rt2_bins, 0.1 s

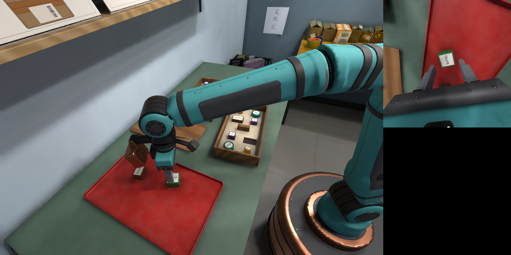R 751 149 76, 0 0 -100, -20 98 0, 56. Base. Camera 574 490 584, 20 -72 -66, -98 -20 -7

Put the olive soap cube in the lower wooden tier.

0 128 128 124 128 128 128 126 128 128 128
